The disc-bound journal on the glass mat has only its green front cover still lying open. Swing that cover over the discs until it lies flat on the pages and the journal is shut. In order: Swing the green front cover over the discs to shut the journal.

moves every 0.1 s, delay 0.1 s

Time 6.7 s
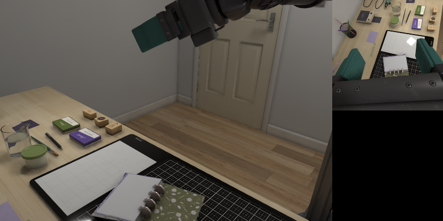C525 R494518367418546533537500593094e556497363

R500528500e500524500
R500528500e499524500
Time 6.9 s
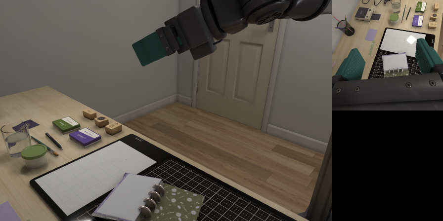C525 R494525367418547533537500593094e556502363

R500527500e500524500
R500528500e500524500
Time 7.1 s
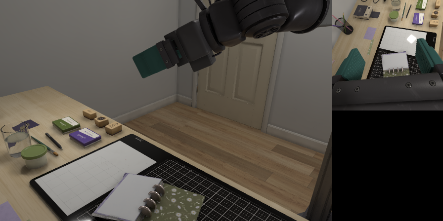C525 R494529367418547533537500593094e556507363

R500528500e500524500
R500528500e500524500
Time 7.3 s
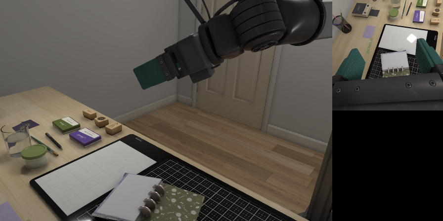C525 R494534367418547533537500593094e556512363

R500528500e500524500
R500528500e500524500
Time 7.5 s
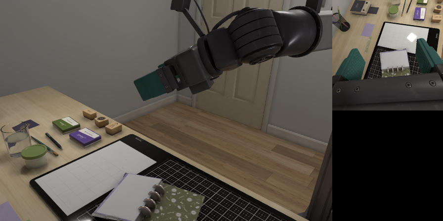C525 R494540367418548533537500593094e556517363

R500526500e500524500
R500527500e500524500
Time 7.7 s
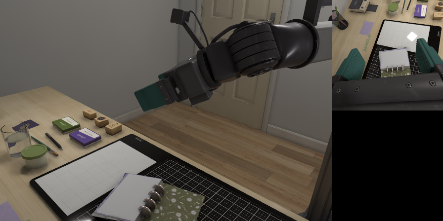C525 R494545367418548533537500593094e556522363

R500527500e500524500
R500528500e500524500
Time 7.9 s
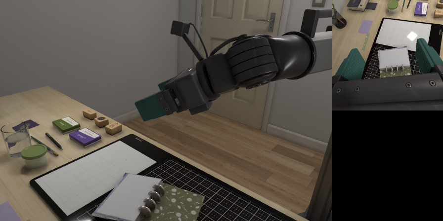C525 R494550367418547533537500593094e556527363

R500528500e500524500
R500528500e500524500
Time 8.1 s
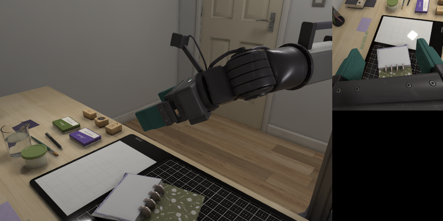C525 R494555367418547533537500593094e556532363

R500528500e500524500
R500528500e500524500
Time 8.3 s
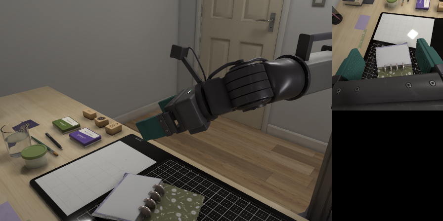C525 R494560367418548533537500593094e556537363

R500527500e500524500
R500527500e500524500
